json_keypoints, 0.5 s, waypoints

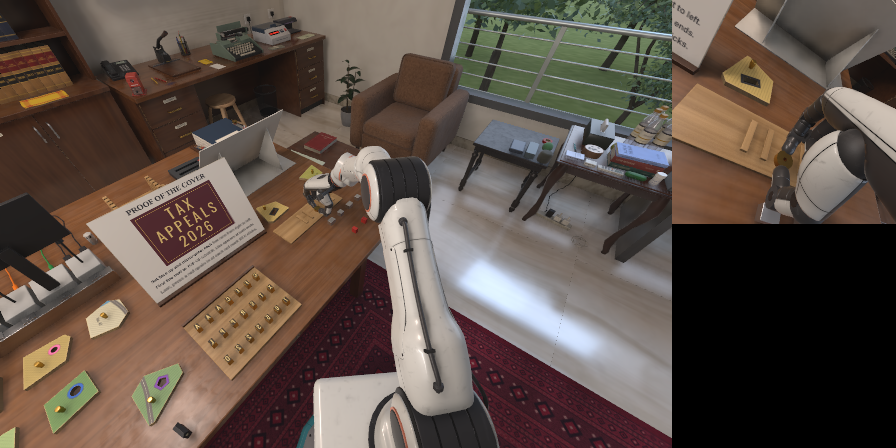R 809 160 41, 1 1 -100, 77 64 1, 8, tips 25 45 154, 25 85 156, 9 64 89, -14 60 80, -31 60 72. Base. Camera 23 151 808, 68 -5 -73, -8 -100 0
{"arm": {"points": [808.3, 158.3, 160.6, 798.4, 151.0, 40.4, 820.0, 169.1, 40.8], "thumb": [24.7, 45.1, 154.2], "index": [25.2, 85.2, 156.2], "middle": [9.4, 64.0, 89.2], "ring": [-14.4, 59.9, 79.9], "little": [-31.4, 59.8, 72.4]}, "base": [0.0, 0.0, 0.000]}

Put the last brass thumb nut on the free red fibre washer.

{"arm": {"points": [679.6, 76.4, 242.6, 670.0, 76.5, 122.6, 689.9, 78.5, 122.7], "thumb": [25.7, 52.8, 151.5], "index": [26.5, 77.6, 153.1], "middle": [9.4, 64.1, 89.0], "ring": [-14.8, 60.4, 79.8], "little": [-30.9, 59.7, 72.2]}, "base": [0.1, 0.0, 0.000]}
